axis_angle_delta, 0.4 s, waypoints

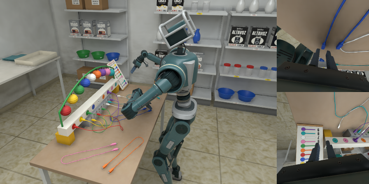R 500 -343 203, 52 21 -83, -38 93 0, 22. L 235 -19 38, -36 -44 -82, 78 -63 0, 22. Base. Camera -105 1307 890, 28 -84 -46, -95 -31 -1

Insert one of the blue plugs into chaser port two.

left position: 0.1 0.0 -2.0; rotation: -0.40 0.26 0.88 0.1; gripper: 0.1
base: 0.0 0.0 0.0
